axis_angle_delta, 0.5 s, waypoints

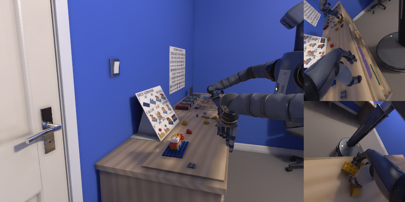R 309 -531 30, 0 0 -100, -68 73 0, 37, tips 15 21 124, 24 72 125, 7 72 125, -10 41 66, -21 39 59. L 360 210 101, 0 0 -100, 7 100 0, 46, tips 15 -16 124, 23 -77 126, 6 -77 125, -10 -41 66, -22 -39 59. Base. Camera 496 1068 440, 21 -96 -18, -98 -21 -1

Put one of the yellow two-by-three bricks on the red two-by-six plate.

right gripper: 1.4; thumb: 0.1 1.8 -0.3; index: -0.1 -1.0 -0.1; middle: -0.1 -1.0 -0.2; ring: 0.0 0.0 0.0; little: 0.0 0.1 -0.1
left position: 0.0 0.0 0.0; gripper: 4.6; thumb: 0.0 0.0 0.0; index: 0.1 0.0 0.0; middle: 0.0 0.0 0.0; ring: 0.0 0.0 0.0; little: 0.0 0.0 0.0
base: 0.0 0.0 0.0
